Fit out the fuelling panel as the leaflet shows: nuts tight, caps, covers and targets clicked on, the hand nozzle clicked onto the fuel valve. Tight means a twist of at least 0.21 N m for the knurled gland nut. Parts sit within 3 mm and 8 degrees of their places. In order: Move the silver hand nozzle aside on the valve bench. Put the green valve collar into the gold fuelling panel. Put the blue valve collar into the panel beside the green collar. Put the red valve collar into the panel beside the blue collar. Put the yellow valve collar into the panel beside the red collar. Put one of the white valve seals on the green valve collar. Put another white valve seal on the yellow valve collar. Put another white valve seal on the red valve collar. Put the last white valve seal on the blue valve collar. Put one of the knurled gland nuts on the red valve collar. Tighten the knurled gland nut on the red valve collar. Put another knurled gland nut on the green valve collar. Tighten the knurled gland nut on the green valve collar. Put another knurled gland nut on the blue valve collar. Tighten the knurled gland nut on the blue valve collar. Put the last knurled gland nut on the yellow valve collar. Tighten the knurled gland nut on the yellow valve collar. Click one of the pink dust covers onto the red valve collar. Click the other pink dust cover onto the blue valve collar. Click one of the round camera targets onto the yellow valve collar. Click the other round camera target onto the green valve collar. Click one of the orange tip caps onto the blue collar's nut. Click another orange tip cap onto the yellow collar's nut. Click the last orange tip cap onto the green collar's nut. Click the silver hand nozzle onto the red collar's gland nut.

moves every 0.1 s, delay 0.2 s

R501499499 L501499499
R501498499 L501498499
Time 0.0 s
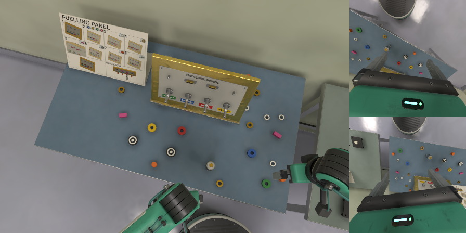C574 R588703263500600500400500493110e663666210 L503722247500600499400500493110e434685186

R501495498e499496502 L501495499e501496502
R501491498e499491502 L501491498e500491501
R501487498e499487502 L501486498e500487501
R501483499e499484502 L501482498e500483502
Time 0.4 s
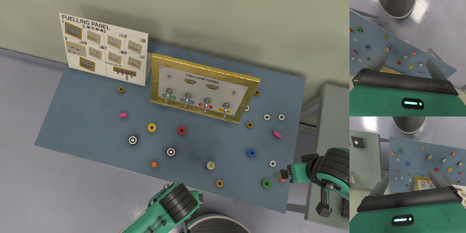C574 R588701264501600500400501493110e663664210 L503720247500600499400500493110e434683186

R501479499e499480502 L501479499e501480502
R501475499e498479502 L501476499e501478502
R501472498e497479502 L500472499e502477502
R501475498e498479502 L500474499e502478501
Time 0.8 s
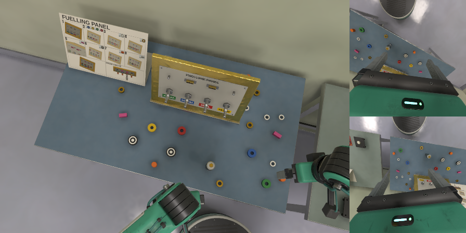C574 R588692264500600500400500493110e663656210 L503712247500600499400500493110e434675186

R500477498e498480502 L501477498e501479502
R501478499e499480502 L501478499e501479502
R501480499e499480502 L501480499e501479502
R501480499e499480502 L501480499e500480502
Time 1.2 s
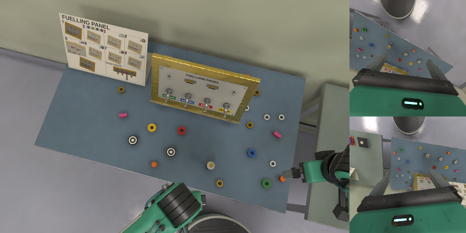C574 R588682263501600500400500493110e662647210 L503701247500600499400500493110e435665186

R501478499e499480502 L501478498e501479502
R501478498e499479502 L501478498e501479502
R501478498e499479502 L501478498e501479502
R501479498e499480502 L501478499e501479502
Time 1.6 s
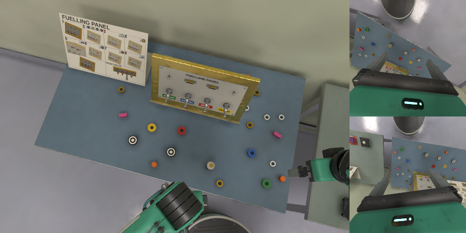C574 R588673264501600500400500493110e662638210 L503692247500600499400500493110e435656186

R501480499e499480502 L501479499e501479502
R501479499e499480502 L501479499e501479502
R501478499e499480502 L501479499e500479502
R501478498e499479502 L501477498e501479502
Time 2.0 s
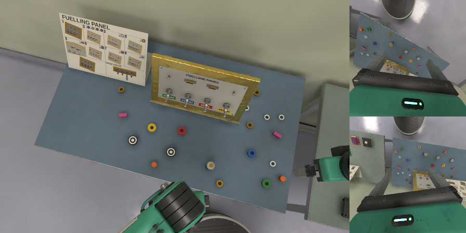C574 R588664264500600500400500493110e662629210 L503684247500600499400500493110e435647186

R501477498e499479502 L501477498e501479502
R501478498e499480502 L501478498e501479502
R501479499e499480502 L501479499e501479502
R501479499e499480502 L501479499e501479502
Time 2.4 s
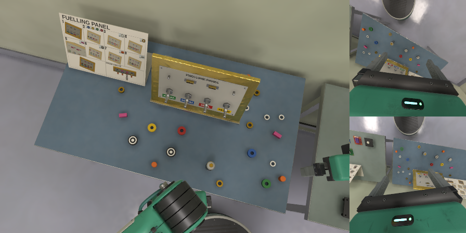C574 R588655263500600500400500493110e662620210 L503674247500600499400500493110e435638186

R501479499e499480502 L501479499e501479502
R501478498e499479502 L501477498e501479502
R501478498e499479502 L501477498e501479502
R501478498e499479502 L501478498e501479502
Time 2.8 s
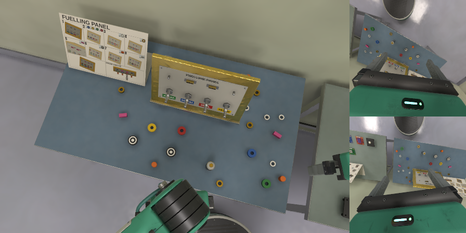C574 R588646264501600500400500493110e662610210 L503665247500600499400500493110e435629186

R501478498e499479502 L500479499e501479502
R501478499e499479502 L500478499e501479502
R501479499e499479502 L501478499e501479502
R501481498e499480502 L501481498e500479502
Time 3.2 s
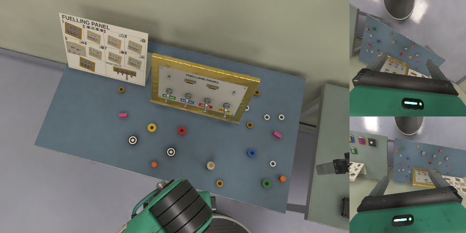C574 R588637264500600500400500493110e662601210 L502656247500600499400500493110e435620186

R501485498e500481502 L501485498e500481502
R501490498e500488502 L501489498e500487502
R501494499e499495502 Le501494502
L501498499
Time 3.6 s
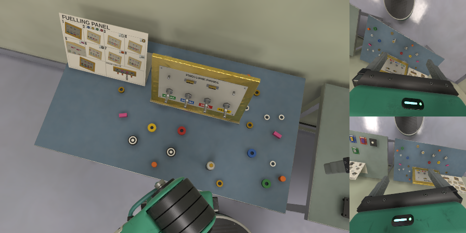C574 R588630263500600500400500493110e663593210 L502650247500600499400500493110e434612186

hold
R501499498
hold
hold
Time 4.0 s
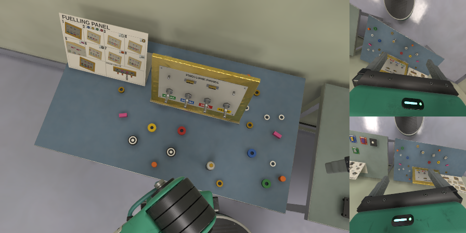C574 R588630264501600500400501493110e663593210 L502650247500600499400500493110e434612186

hold
R500500499500500501500
R498502499
R495505499499501502500
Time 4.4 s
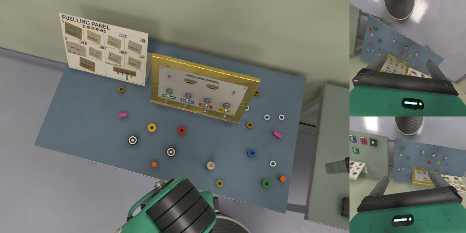C574 R588630263500600500400500493110e663593210 L502649247500600499400500493110e434612186

R492507500498501504500
R490510500497502505500e502509514
R488512499497502506500e503511516
R486513499496502507500e502512516
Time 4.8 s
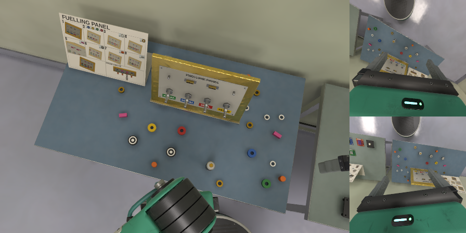C574 R585633264495600497400495495110e663595213 L502649247500600499400500493110e434612186

R484514498495503508500e502514517
R481516497494504510500e503516519
R479517497493505510500e503518520
R478516496492505511500e503519521
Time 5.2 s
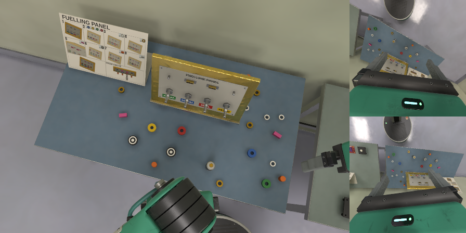C574 R577640264483598490401483500110e665601220 L502649247500600499400500493110e434612186

R476517494491506512500e504522522
R475516493490507512500e505525523
R475515492488508513500e505528524
R474513492486509514500e506530524
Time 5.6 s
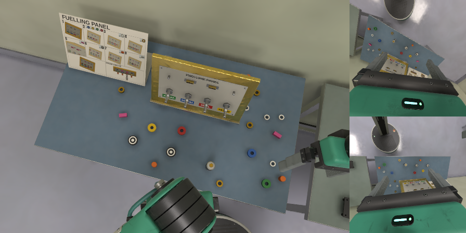C574 R567647262466592480406468512110e666609229 L502649247500600499400500493110e434612186

R474511492484510514500e506532523
R475509491483511514500e506535523
R476507491481512514500e507538522
R477504491479513514500e508540520
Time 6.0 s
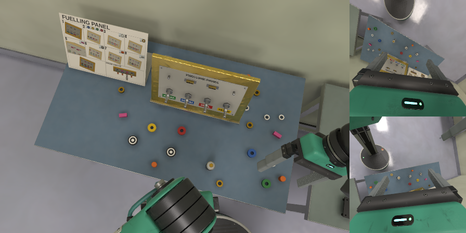C574 R555653259445577467417456534110e669622238 L502649247500600499400500493110e434612186

R479501493477514514500e508543519
R482498495475514514500e509545517
R485496498473514513500e508547515
R489494501471514513500e509549512
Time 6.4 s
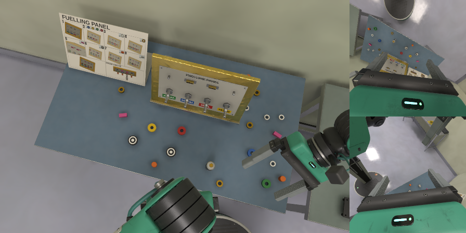C574 R546654257425551459436458564110e673639246 L502649247500600499400500493110e434612186

R492493505469515513500e510551509
R496493508468515512500e510551506
R500493512467514511500e510552503
R504494516465514512500e509552500
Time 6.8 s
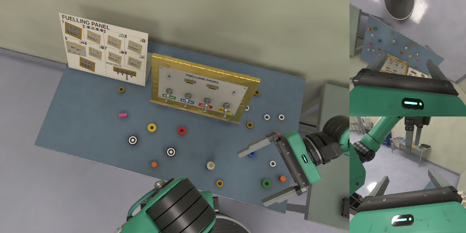C574 R542651260409517462459484590110e677660249 L502649247500600499400500493110e434612186

R509496521464514512500e510552496
R514499524463513511500e512552492
R518503527462512511500e511551489
R521507530461512511500e511550486
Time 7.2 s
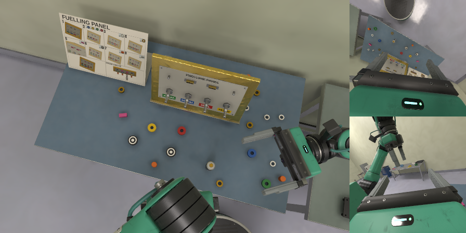C574 R545649269403486480477529593110e683681247 L503649247500600499400500493110e434612186

R525512531461512511500e512549482
R529518532461512512500
R532523531461511512500
R535528529462511512500
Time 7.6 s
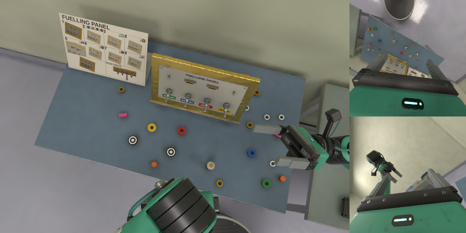C574 R555654283406467512482574565110e688700240 L503649247500600499400500493110e434612186

R537533528462511512500
R539538526462512513500
R540542522463512513500e510534468
R541546517465512513500e512528467
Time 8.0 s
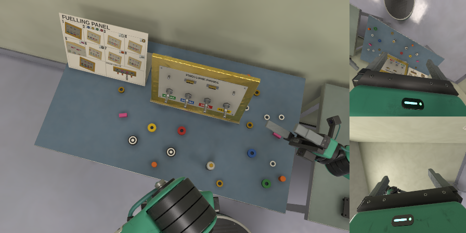C574 R571669296417468546473595518110e693717227 L503649247500600499400500493110e434612186

R542548512466512513500e511525466
R542550508466513512500e510522466
R541551503467513512500e510518466
R541552498469513512500e510516466
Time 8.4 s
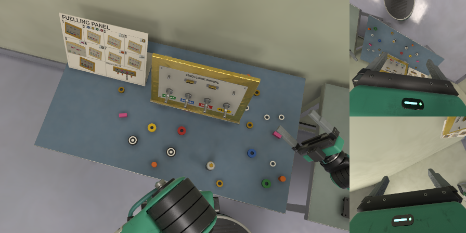C574 R589690302432485572455586476110e699728212 L503649247500600499400500493110e434612186

R540551493471514511500e510513467
R539550489472515510500
R537548485473514510500
R535547481474514509500
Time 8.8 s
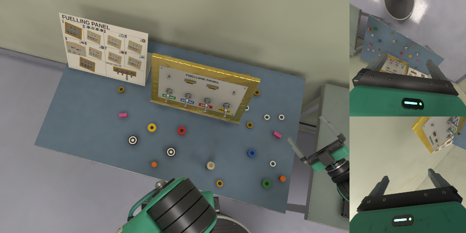C574 R607712300449511585435560454110e704733197 L503649247500600499400500493110e434612186

R534544478476515508500
R532541475478515507500e506504472
R530537474479514506500e505502474
R528534473480514506500
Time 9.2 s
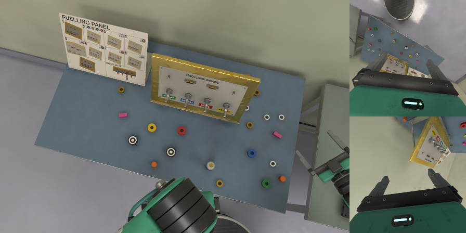C574 R622732291464536586418532452110e708734183 L503649247500600499400500493110e434612186

R527531472482514505500
R525528471483513503500
R523525472484512503500
R520521473486511502500e504498483
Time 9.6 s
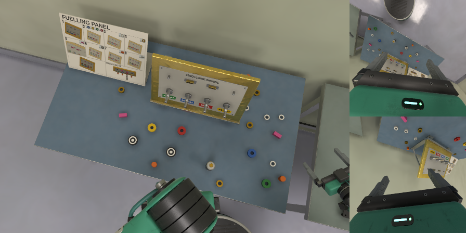C574 R633746280477557579408513464110e712732173 L503649247500600499400500493110e434612186

R518519473488511502500e502499484
R517516474489510501500e503497487
R515514476490509501500
R513512479491509501500
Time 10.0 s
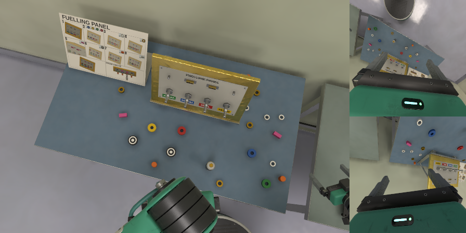C574 R642755268487571569403504477110e714730165 L503649247500600499400500493110e434612186

R511510481492508500500
R510507483493506500500
R508505485494505500500
R507504488495504500500
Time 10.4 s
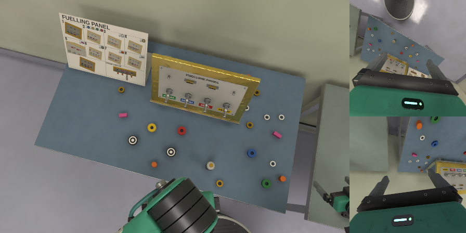C574 R647759261493579561401500488110e715728161 L503649247500600499400500493110e434612186

R505503491497503499500
R503502493498502499500
hold
hold
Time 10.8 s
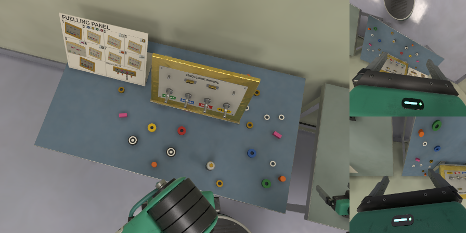C574 R649761257496582557400500493110e716727159 L503649247500600499400499493110e434612186

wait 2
R500499498
hold
R499498498
R499498498
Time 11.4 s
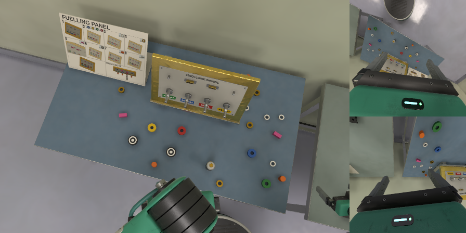C574 R649761256497582557400500493110e716727159 L503649247500600499400499493110e434612186

hold
hold
hold
B503505505
B509514515
